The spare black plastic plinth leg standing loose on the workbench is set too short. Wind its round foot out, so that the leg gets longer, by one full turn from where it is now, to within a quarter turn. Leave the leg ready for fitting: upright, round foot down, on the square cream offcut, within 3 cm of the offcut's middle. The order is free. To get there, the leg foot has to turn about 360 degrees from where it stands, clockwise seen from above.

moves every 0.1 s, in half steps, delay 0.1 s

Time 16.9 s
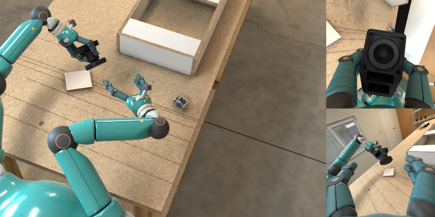C554 R487806498449507586581537545110t500436646i512563647m488562647e443799431 L451830548571570487566429477038t500533645i512478646m488477647e372817498

L467538520532500519500
L469540520532500519500
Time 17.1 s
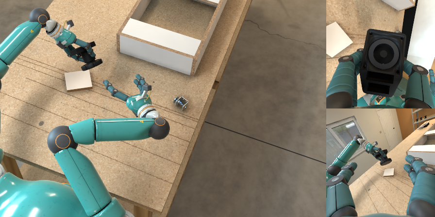C554 R487806498449507586581537545110t500436646i512563647m488562647e443798431 L448834551566575496571437469038t500533645i512478646m488477647e368817497

L469544520532500519500
L468546518532500519500
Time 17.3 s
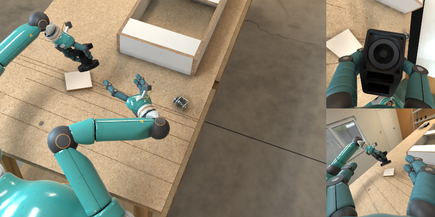C554 R487806498449507586581537545110t500436646i512563647m488562647e443798431 L444839553560580505575446461038t500533645i512478646m488477647e364817496

L469550515533500521500e460496487
L473550513531500522500
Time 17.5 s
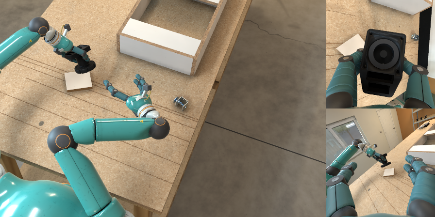C554 R487806498449507586581537545110t500436646i512563647m488562647e443798431 L441844555554583515578457455038t500533645i512478646m488477647e360817496

L477550512532500519500
L477556512532498519500
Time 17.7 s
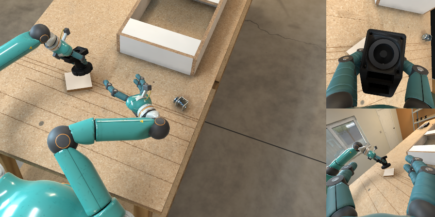C554 R487806498449507586581537545110t500436646i512563647m488562647e443798431 L438850557547584525581469451038t500533645i512478646m488477647e356817494

L481558510532498519500
L483558507530500520500
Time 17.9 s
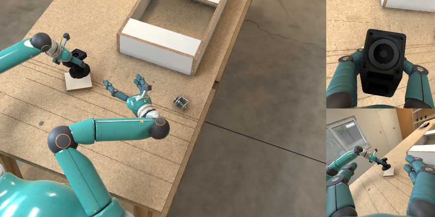C554 R487806498449507586581537545110t500436646i512563647m488562647e443798431 L435856559541584536584481449038t500533645i512478646m488477647e352817493

L489556505527500517500
L493552503521500513500
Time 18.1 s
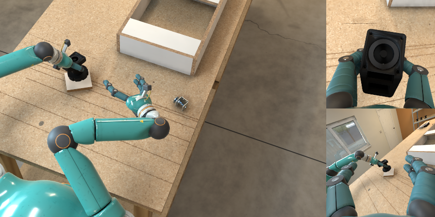C554 R487806498449507586581537545110t500436646i512563647m488562647e443798431 L434862560535582545584493447038t500533645i512478646m488477647e350818493

L496546500512500508500
L496538500
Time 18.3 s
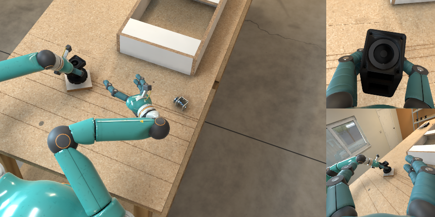C554 R487806498449507586581537545110t500436646i512563647m488562647e443798431 L433868560532580551585500447038t500533645i512478646m488477647e349819493

L498522501
hold
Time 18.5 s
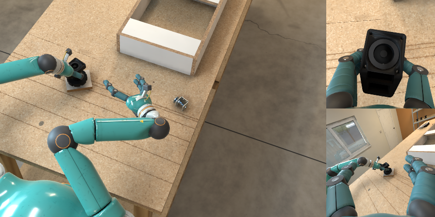C554 R487806498449507586581537545110t500436646i512563647m488562647e443798431 L433872560532580551585501447038t500533645i512478646m488477647e349821493

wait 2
L500502500
L500506500e498496501
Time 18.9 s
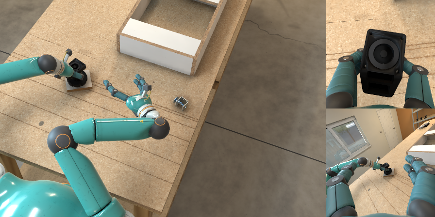C554 R487806498449507586581537545110t500436646i512563647m488562647e443798431 L433872560532580551585501447038t500533645i512478646m488477647e349821493

L500510500e500496500
L499510498
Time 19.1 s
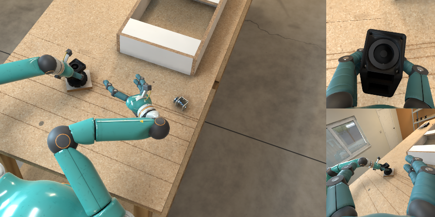C554 R487806498449507586581537545110t500436646i512563647m488562647e443798431 L433873560532580551585501447038t500533645i512478646m488477647e349821493

L499510498
L500512500
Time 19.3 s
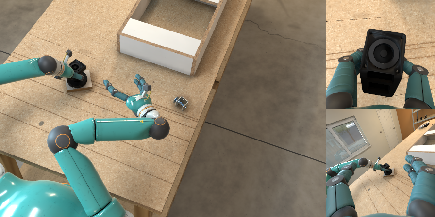C554 R487806498449507586581537545110t500436646i512563647m488562647e443798431 L433874560532580551585501447038t500533645i512478646m488477646e349821493

L500498500
hold
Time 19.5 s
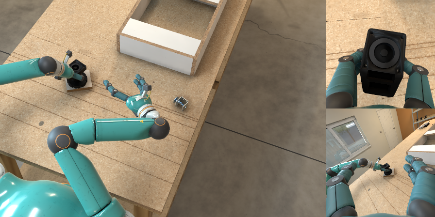C554 R487806497449507586581537545110t500436646i512563647m488562647e443798431 L433874560532579552585501447038t500533645i512478646m488478646e349821493

hold
hold
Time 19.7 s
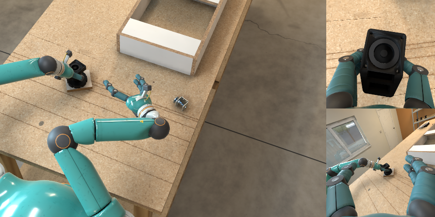C554 R487807498449507586581537545110t500436646i512563647m488562647e443798431 L433874560531580551585501447038t500533645i512478646m488478646e349821493

hold
L500500500
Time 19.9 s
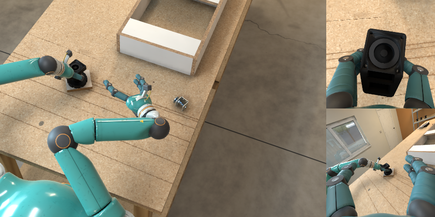C554 R487806498449507586581537545110t500436646i512563647m488562647e443798431 L433874560531580551585501447038t500533645i512478646m488478646e349821493

Lt500482496i500516495m500517495
Lt500497499i500503499m500503499
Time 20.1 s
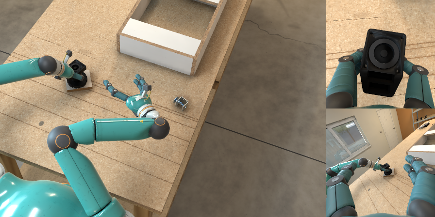C554 R487806498449507586581537545110t500436646i512563647m488562647e443798431 L433874560532580551585501447038t500533645i512478646m488478646e349821493

Lt500501500i500499500m500499500
Lt500502500i500497500m500497500
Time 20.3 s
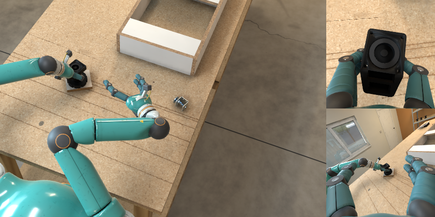C554 R487806498449507586581537545110t500436646i512563647m488562647e443798431 L433874560532580551585501447041t500535645i512478647m488477646e349821493

Lt500502500i500496500m500496500
Lt500505500i500491500m500491500
Lt500515500i500481500m500481500
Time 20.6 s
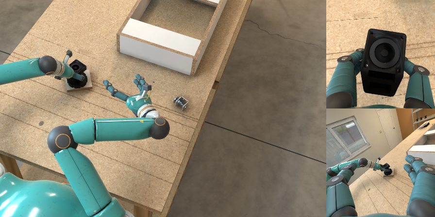C554 R487806498449507586581537545110t500436646i512563647m488562647e443798431 L433874560532580551585501447044t500537645i512476647m488475647e349821493

Lt500521500i500474500m500475500
Lt500521500i500473500m500474500
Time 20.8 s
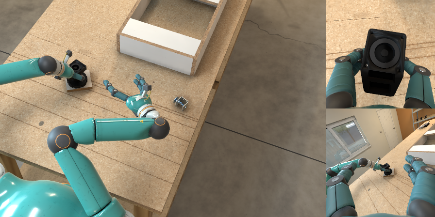C554 R487806498449507586581537545110t500436646i512563647m488562647e443798431 L433874560532580551585501447056t500541645i512469647m488468647e349821493

Lt500513500
Lt500504500
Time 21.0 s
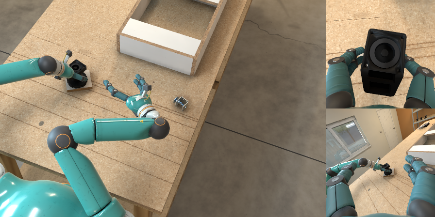C554 R487806498449507586581537545110t500436646i512563647m488562647e443798431 L433874560532580551585501447087t500556646i512451647m488451647e349821493

Lt500499500
hold
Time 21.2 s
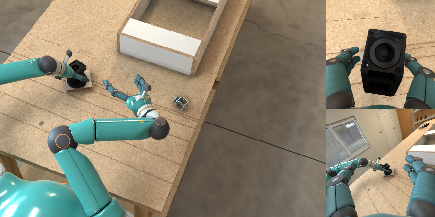C554 R487806498449507586581537545110t500436646i512563647m488562647e443798431 L433874560532580551585501447101t500561646i512443647m488443647e349821493

hold
L498494494
L487480479
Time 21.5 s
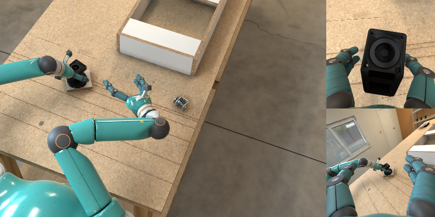C554 R487806498449507586581537545110t500436646i512563647m488562647e443798431 L433874560532580551585501447100t500559646i512442647m488442647e349821493

L478460464
L472438453
